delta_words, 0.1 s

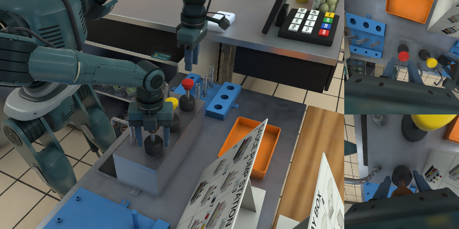R -60 609 626, 1 100 -2, 100 -1 -2, 60. L 51 483 827, -1 100 0, -43 -1 -90, 34. Base. Camera 1567, -1 63 77, 100 1 0

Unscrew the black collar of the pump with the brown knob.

R cw 21 L right 0 B500500500
